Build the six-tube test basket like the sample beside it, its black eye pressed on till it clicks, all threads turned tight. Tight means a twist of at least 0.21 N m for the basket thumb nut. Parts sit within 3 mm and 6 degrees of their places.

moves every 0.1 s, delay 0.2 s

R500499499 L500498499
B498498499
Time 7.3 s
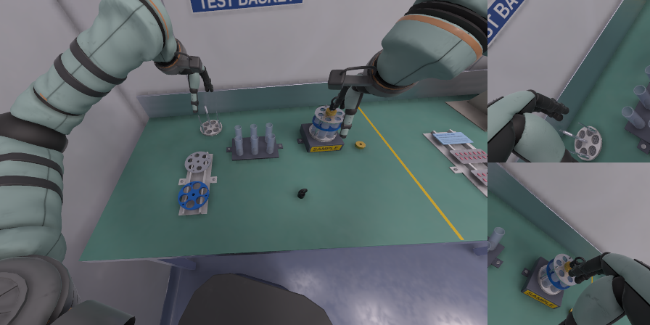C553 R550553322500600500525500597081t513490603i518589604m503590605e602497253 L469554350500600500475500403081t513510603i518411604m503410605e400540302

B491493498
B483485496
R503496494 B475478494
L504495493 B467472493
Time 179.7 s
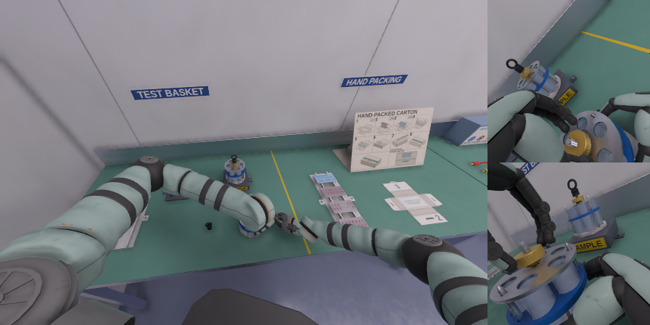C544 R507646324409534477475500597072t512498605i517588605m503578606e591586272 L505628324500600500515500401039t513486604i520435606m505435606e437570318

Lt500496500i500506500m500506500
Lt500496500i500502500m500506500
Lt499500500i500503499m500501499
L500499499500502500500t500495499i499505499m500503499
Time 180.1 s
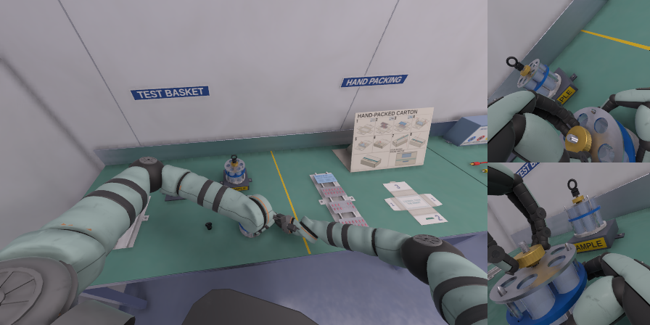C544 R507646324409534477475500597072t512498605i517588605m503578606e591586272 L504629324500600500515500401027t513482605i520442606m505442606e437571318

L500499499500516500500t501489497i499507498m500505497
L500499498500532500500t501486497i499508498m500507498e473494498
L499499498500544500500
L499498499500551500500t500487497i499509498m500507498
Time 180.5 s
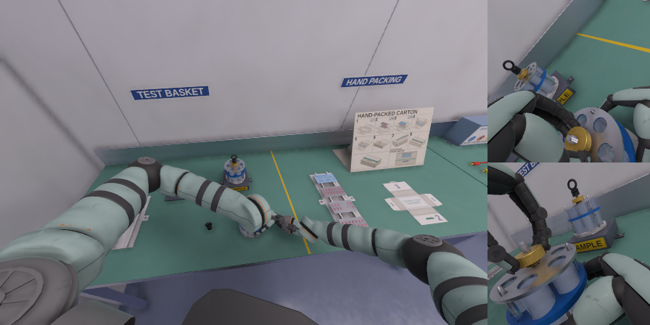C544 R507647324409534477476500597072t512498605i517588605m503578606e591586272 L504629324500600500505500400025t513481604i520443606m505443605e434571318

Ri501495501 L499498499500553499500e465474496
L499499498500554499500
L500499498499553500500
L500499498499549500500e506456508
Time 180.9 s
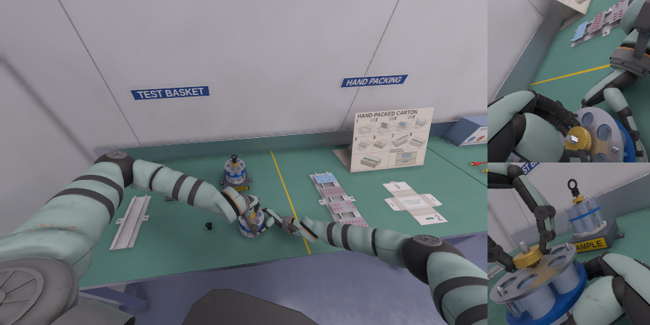C544 R507647324409534477476500597072t512498605i517588605m503578606e591586272 L504629324499600500438499422024t513480604i521444606m505443605e419563317

L500499499499541499500
L500499498499533499500e534449510
L500498500500524499500e533463507
L500498502501519500500
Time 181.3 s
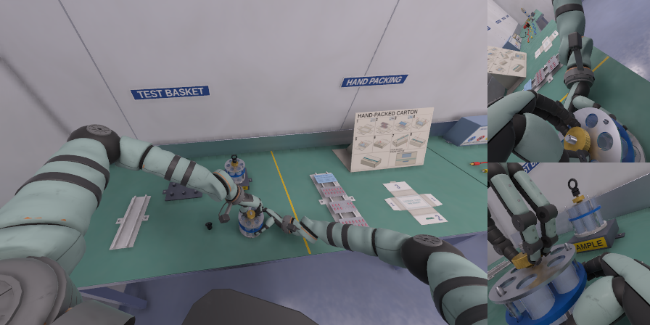C544 R507646324409534477475500597072t513498605i517587605m503578606e591586272 L504629323499600499401499483023t512480604i521445606m505443605e420545319

Rt501519501i501496501 L501499499501529501500
L499498498500542500500
L498498498499550499500
L499498498499554499500
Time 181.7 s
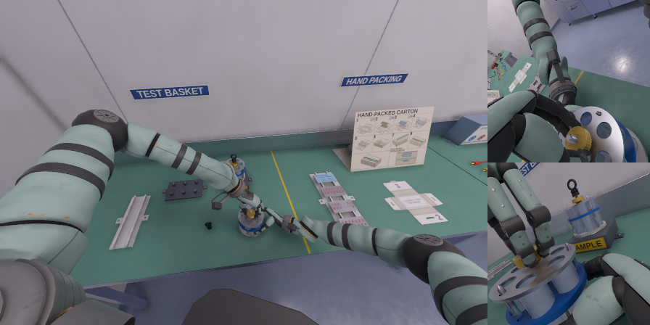C544 R507646324409534477476500597072t513498605i517587605m503578606e591586272 L504629324499600500402499522024t514480604i521445606m505444605e423543320

L501498498500554499500e538516505
L501498498500554500500
L500498498500554500500
L500498498501554500500e546503501
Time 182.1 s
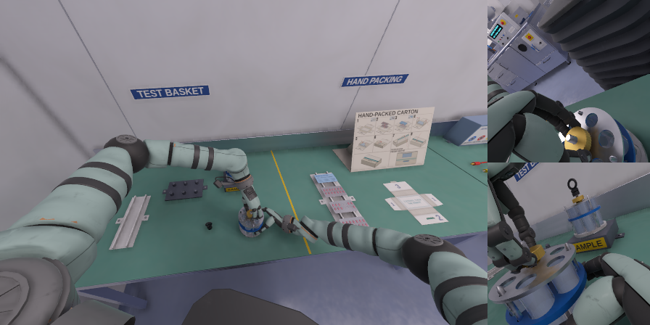C544 R507646324409534477476500597072t513498605i517587605m503578606e591586272 L504629323500600500446501584024t514480604i521445606m505444605e432556321

L499498499501554500500
L499498499501554501500
L500498499501554501500
L499498499501554500500e527498496
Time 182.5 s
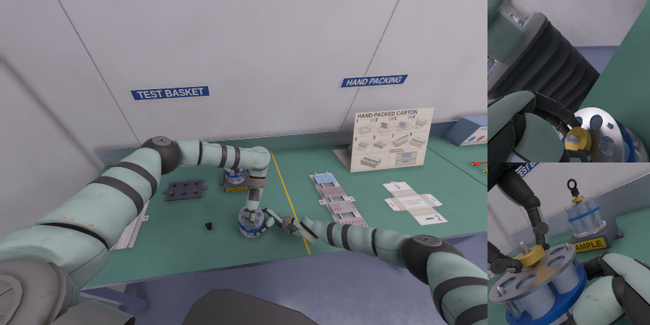C544 R507647324409534477476500597072t513498605i517587605m503578606e591586272 L504629323501600499524501597024t514480604i521445606m505444605e450558321

L499498499501555500500
L499498499501555500500e512498498
L499498499501554500500
L500498499501554500500
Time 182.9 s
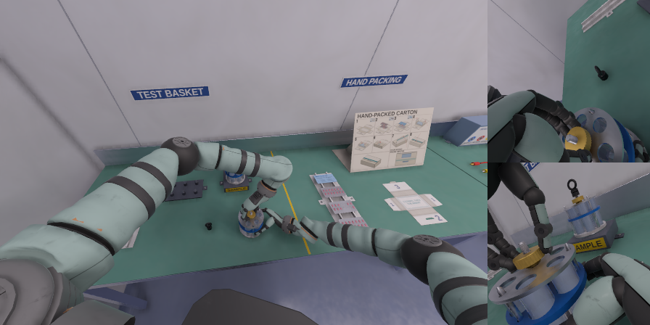C544 R507647324409534477476500597072t512498605i517587605m503578606e591586272 L504629323501600499587500549024t514480604i521445606m505444605e461557320

L500498500501554500500
L500498500501553500500
L500498499501548499500
L500498499501541499500e470529496
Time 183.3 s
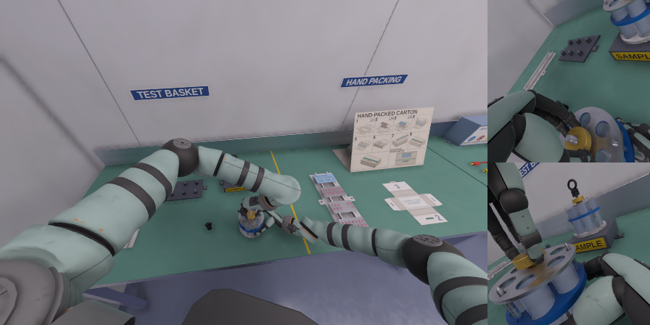C544 R507646324409534477476500597072t513498605i518587605m503578606e591586272 L504629324500600499596500470024t514480604i521445606m505444605e459559320

L500497500501525499500
hold
hold
L500498499501500500500
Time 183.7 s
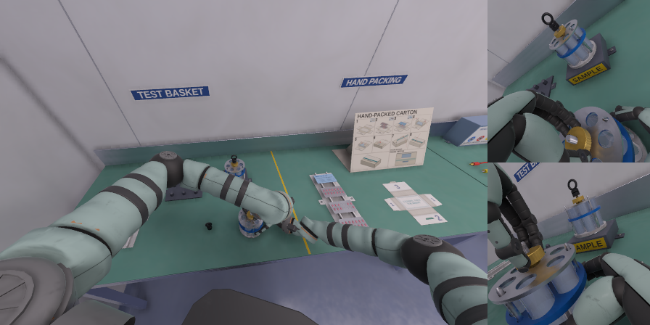C544 R507647324409534477475500597072t512498605i518587605m503578606e591586272 L504629324500600499564499423024t514480604i521445606m505444605e449568319

hold
Ri500496501
hold
hold
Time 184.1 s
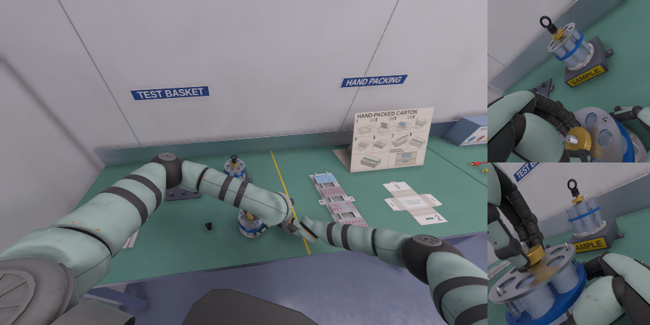C544 R507647324409534477476500597072t513498605i517587605m503578606e591586272 L504629324500600500563500422024t514480604i521445606m505444605e449568319

hold
Rt501519501
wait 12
Rt500519501
hold
hold
hold
Rt501519501
hold
hold
hold
hold
hold
hold
hold
Ri501496501
hold
hold
hold
hold
Lt500488497i498507498m500506498
Lt500494499i499503499m500503499
L500498499t500501500i500499500m500499500
Lt500501500
Lt500502500i500499500m500498500
Lt500502500i500498500m500498500
Lt500504500i500496500m500496500
Lt500506500i500491500m500493500
Lt499503500i499493500
hold
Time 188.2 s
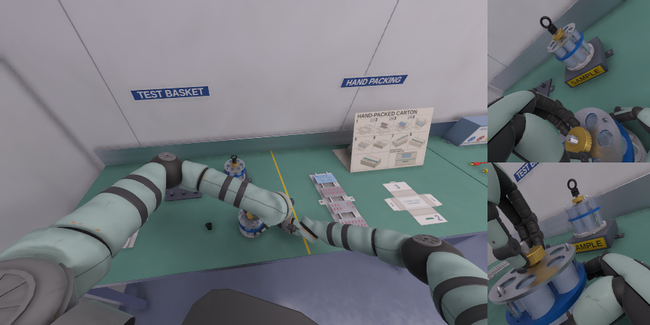C544 R507647324409534477476500597072t512498605i517587605m503578606e591586272 L504629324500600500563500422031t514484605i521441606m506440606e449568319

hold
hold
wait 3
L500499499500490500500
L500499499500475500500
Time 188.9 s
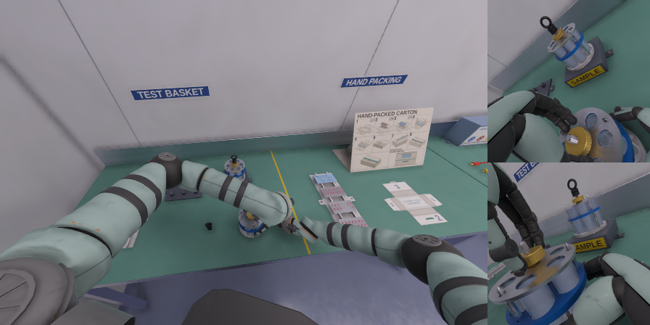C544 R507647324409534477475500597072t512498605i517587605m503578606e591586272 L504629324500600500563500422040t513487605i520434606m506434606e449568319

L500499498500462500500
L500498499500454500500
L499498499500451500500
L499498499500451500500
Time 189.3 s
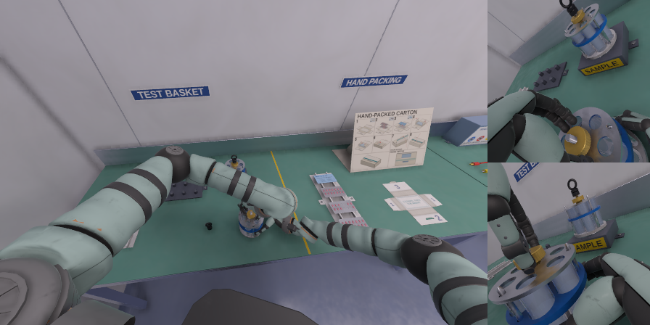C544 R507647324409534477475500597072t512498605i517587605m503578606e591586272 L504630324500600500585500448040t513487605i520434606m506434606e456562320

L499498499500451500500
L499498499499450500500
L499498499499451500500
L499498499500451500500
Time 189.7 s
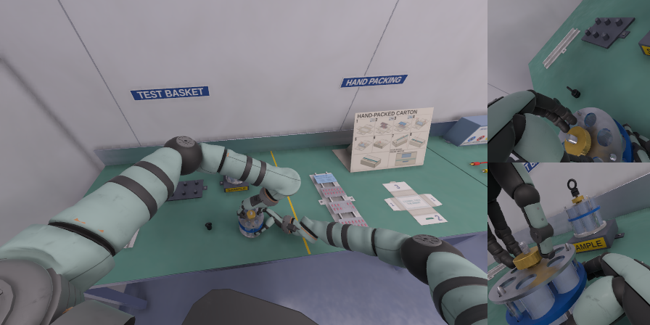C544 R507647324409534477475500597072t512498605i517587605m503578606e591586272 L504629324500600500598500521040t513487605i520434606m506434606e463556320

L499499499500451500500
L499499499500451500500
L498499499500451500500
L498498499500451499500
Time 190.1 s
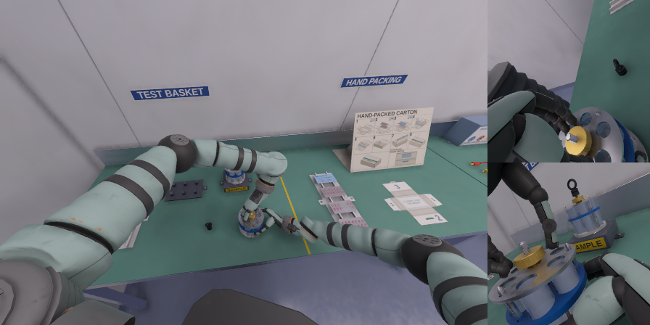C544 R507647324409534477475500597072t512498605i517587605m503578606e591586272 L504629324500600500556500583040t513487605i520434606m506434606e458556321

L499499499500451499500e457510499
L499499499500451500500
L498499499500451500500
L499499498500451499500
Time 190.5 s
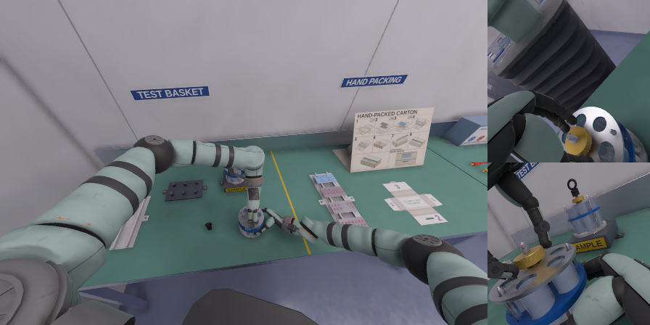C544 R507647324409534477475500597072t512498605i517587605m503578606e591586272 L504629324500600500483500599040t513487605i520434606m506434606e442558322

L499498498501451499500e464489494
Ri500496501 L499498498501451500500
L500499498501455500500
L500499498501461499500
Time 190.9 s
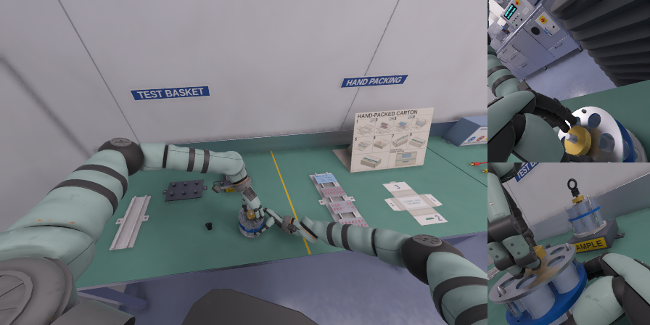C544 R507647324409534477475500597072t512498605i517587605m503578606e591586272 L504629324499600500420500560040t513487605i520434606m506434606e425556320

L501497498500475498500e508472503
L501497497499490499500
hold
hold
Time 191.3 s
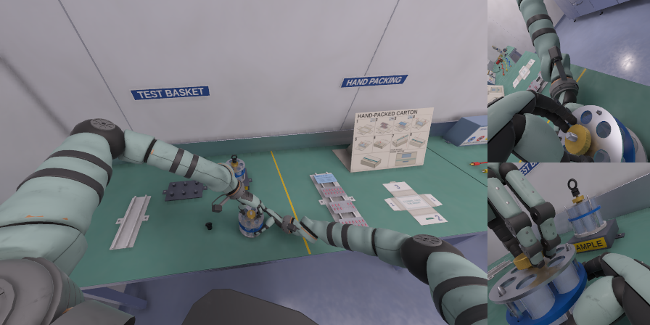C544 R507647324409534477475500597072t512498605i517588605m503578606e591586272 L504629324500600500400500507040t513487605i520434606m506434606e422543320

hold
hold
L501498498
hold
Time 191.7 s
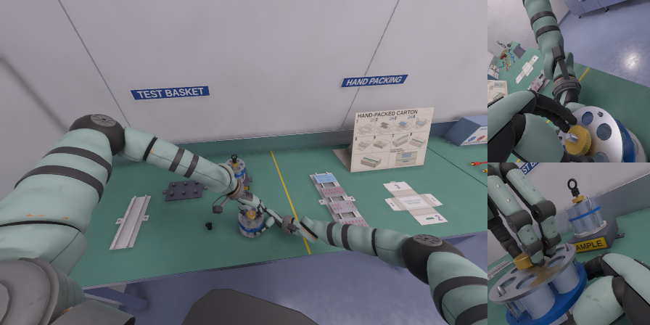C544 R507646324409534477475500597072t512498605i517588605m503578606e591586272 L504629324500600499400500505040t513487605i520434606m506434606e423542320

hold
hold
hold
hold
hold
Ri501496501
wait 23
Lt500495500i500505500m500505500
Lt500494500i500506500m500506500
Li500507500m500506500
Lt500495500i500507500m500506500
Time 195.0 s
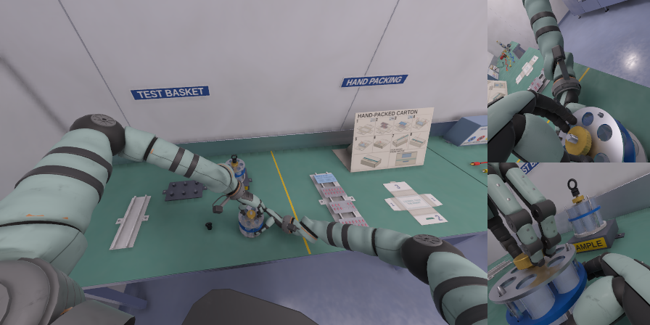C544 R507646324409534477475500597072t512498605i517587605m503578606e591586272 L504629324500600499400500506038t513486605i520435606m506435606e423542320

Lt500496500i500507500m500506500
Ri501496501 Lt500501500i500502499m500506499
Lt500496499i499504499m500502499
Lt501490498i499505498m500504498
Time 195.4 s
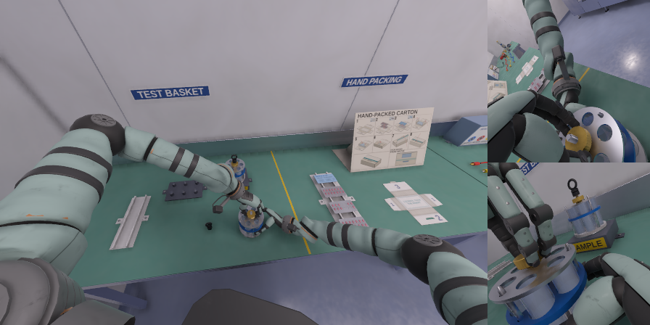C544 R507646324409534477475500597072t512498605i517587605m503578606e591586272 L504629324500600499400500506026t513481605i520442606m506442606e423542320

Lt501484496i499507498m499505497
Lm499506497
Li499508498m500507497
Lm500507498
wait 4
L500499499501504500500
L500499499501517500500e491525497
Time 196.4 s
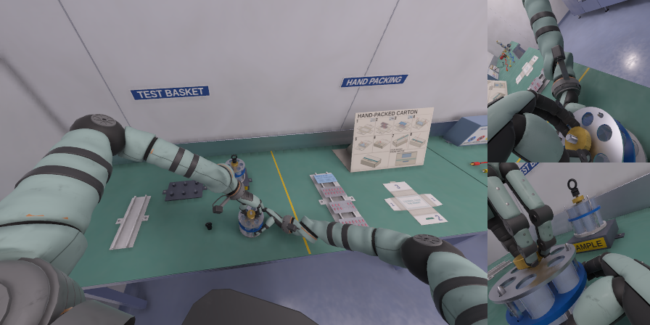C544 R507646324409534477476500597072t512498605i517588605m503578606e591586272 L504629324500600499400500506024t513480604i520443605m505443605e423542320

L500499498500532500500
L499499498499543500500
L500499499499548500500
L501498499500550499500e532516506
